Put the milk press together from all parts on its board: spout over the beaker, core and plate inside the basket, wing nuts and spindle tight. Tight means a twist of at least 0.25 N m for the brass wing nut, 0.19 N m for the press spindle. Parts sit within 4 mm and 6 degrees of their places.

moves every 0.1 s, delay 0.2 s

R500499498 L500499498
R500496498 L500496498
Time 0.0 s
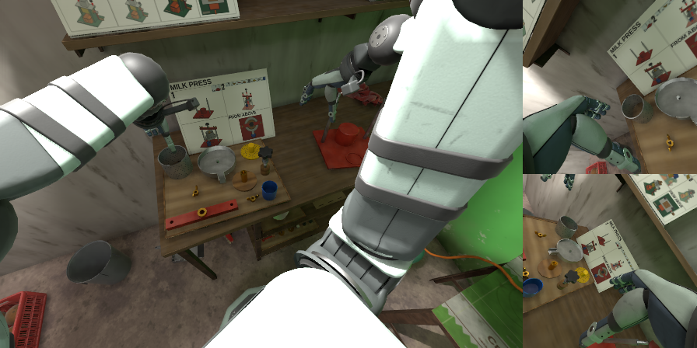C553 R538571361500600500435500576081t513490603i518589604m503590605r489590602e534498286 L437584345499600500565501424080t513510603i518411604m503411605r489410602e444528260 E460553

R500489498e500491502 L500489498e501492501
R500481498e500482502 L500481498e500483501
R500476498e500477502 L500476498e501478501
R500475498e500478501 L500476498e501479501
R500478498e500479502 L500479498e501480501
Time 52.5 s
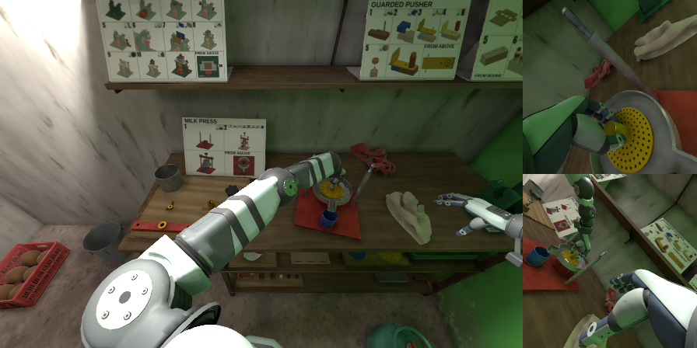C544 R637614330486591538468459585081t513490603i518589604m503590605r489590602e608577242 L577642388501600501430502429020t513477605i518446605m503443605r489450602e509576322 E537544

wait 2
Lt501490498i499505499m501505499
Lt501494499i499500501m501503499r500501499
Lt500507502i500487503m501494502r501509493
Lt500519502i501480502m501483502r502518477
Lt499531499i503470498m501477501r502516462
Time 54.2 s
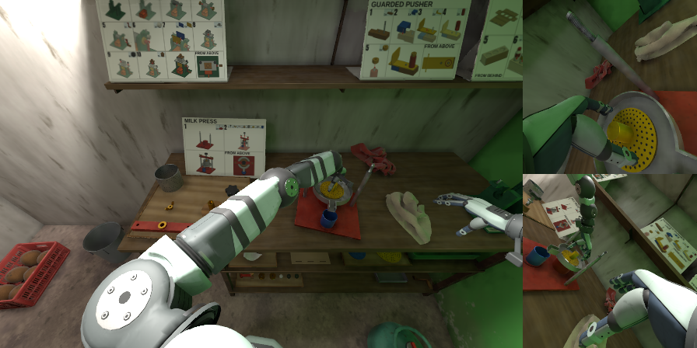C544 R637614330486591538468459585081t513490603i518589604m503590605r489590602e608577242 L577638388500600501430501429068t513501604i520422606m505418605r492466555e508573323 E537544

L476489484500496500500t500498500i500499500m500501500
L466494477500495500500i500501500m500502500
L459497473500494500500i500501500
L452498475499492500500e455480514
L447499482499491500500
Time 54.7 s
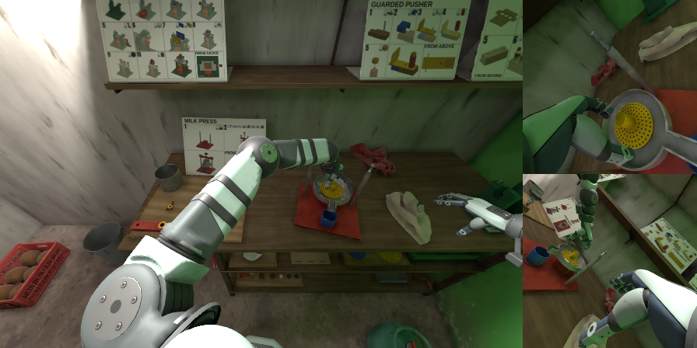C544 R637614330486591538468459585081t513490603i518589604m503590605r489590602e608577242 L567632381500600502435502424062t513498604i520423606m505423605r492466555e491554331 E537544

L444499492499491500500
L441500500499491500500
L441500505499491500500
L441500509500491501500
L442499511500491501500
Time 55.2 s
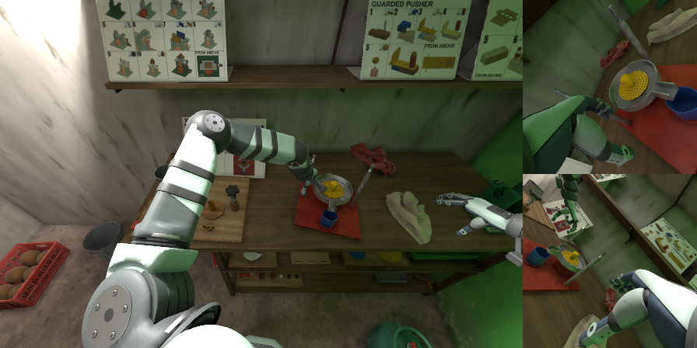C544 R637614330486591538468459585081t513490603i518589604m503590605r489590602e608577242 L536631376501600501449502414062t513498604i520423605m505423605r492466555e466548335 E537544

L444499513500491500500e458505499
L444499514500491500500e458507497
L443500515500490500500e460508495
L443499515499491500500e461509492
L444499515500491500500e463510490
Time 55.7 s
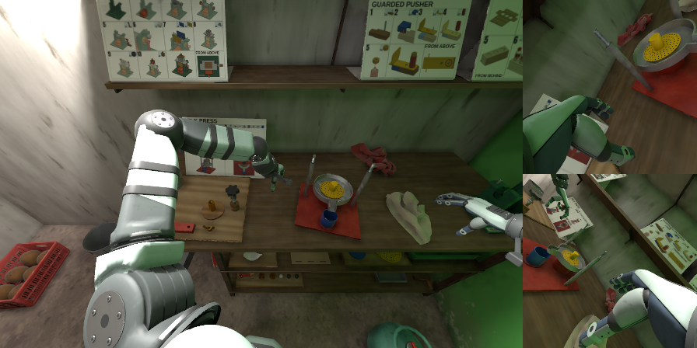C544 R637614330486591538468459585081t513490603i518589604m503590605r489590602e609577242 L506632383501600502465502406062t513498604i520423605m505423605r492466555e442550333 E537544

L444499515500491500500e465512489
L444498514500491500500e467513488
L443498514500491501500e468517487
L444498514500491501500e471518486
L444499514500490500500
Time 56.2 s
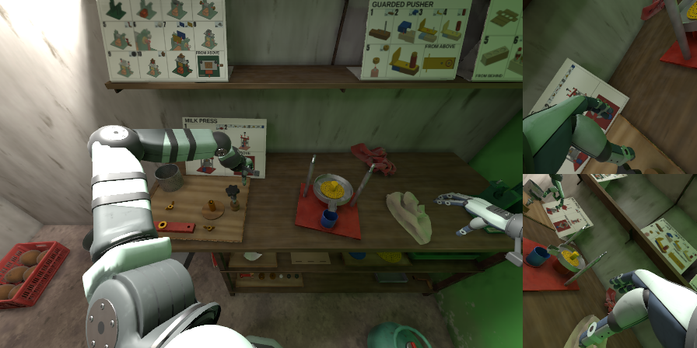C544 R637614330486591538468459586081t513490603i518589604m503590605r489590602e609577242 L480631390502600501479501402062t513498604i520423605m505423605r492466555e422557326 E537544

L444499514500490500500
L444499514500491500500
L444498514500491500500
L444498513500491501500
L444498513501491501500
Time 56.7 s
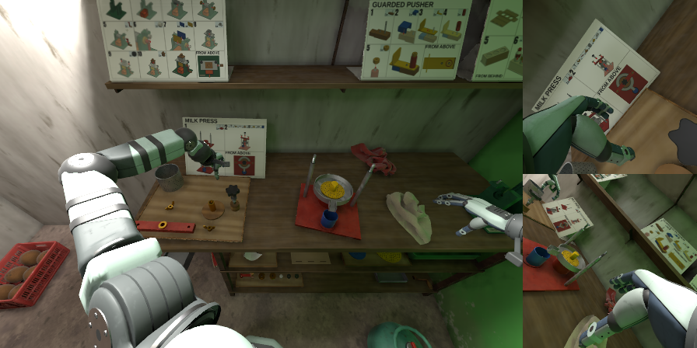C544 R637614330486591538468459586081t513490603i518589604m503590605r489590602e609577242 L449632399502600501497501400062t513498604i520423605m505423605r492466555e410568318 E537544

L445498513501491500500
L444498513500490500500
L444498513500490501500
L445500513501491501500
L445502513501491500500
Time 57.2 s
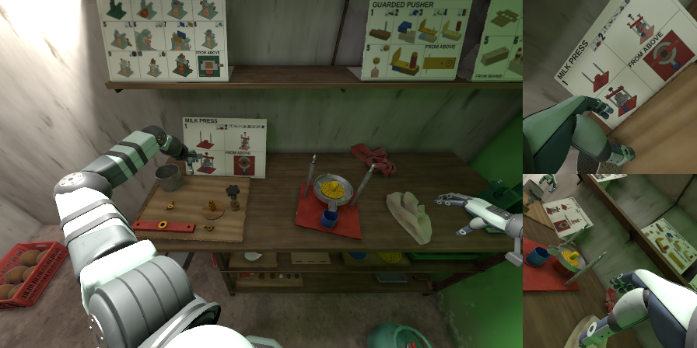C544 R637614330486591538468459586081t513490603i518589604m503590605r489590602e609577242 L420632407502600501514500401062t513498604i520423605m505423605r492466555e408572316 E537544

L446504513501491500500
L453508512501492501500
L464514509501494501500
L474517507501496500500
L486516503500498500500
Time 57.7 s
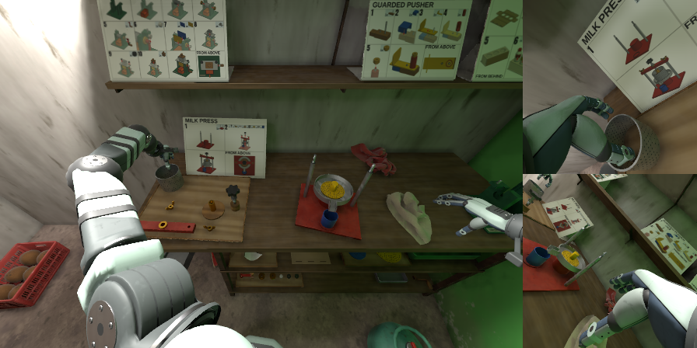C544 R637614330486591538468459586081t513490603i518589604m503590605r489590602e609577242 L394636414502600501528501404062t513498604i520423605m505423605r492466555e418568325 E537544

L495513499
L500507497
L500502496
hold
L500500497
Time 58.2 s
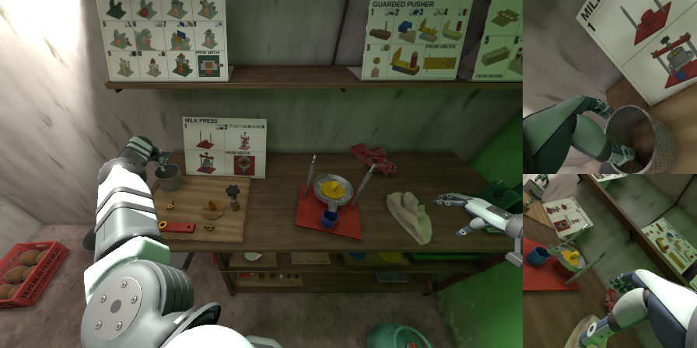C544 R637614330486591538468459586081t513490603i518589604m503590605r489590602e609577242 L390642415502600501530501405062t513498604i520423605m505423605r492466555e421574327 E537544

hold
L501499498
hold
hold
hold
